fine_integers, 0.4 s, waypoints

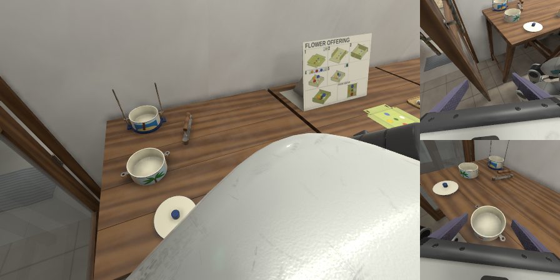R 142 -413 887, 76 10 -64, 13 -99 1, 128. L 261 370 914, 50 -50 -71, -71 -71 0, 128. Base. Head -50 45. Camera 122 -62 1298, 45 -54 -71, -77 -64 0
14246,-41343,88710,-27958,-1930,-13024,12800,26137,37004,91439,24581,-10218,10198,12800,0,0,0,-8764,7925

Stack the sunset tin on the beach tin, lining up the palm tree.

13767,-41076,88195,-27888,-1953,-13007,12800,26225,36902,91418,24579,-10220,10173,12800,0,0,-5,-8750,7927
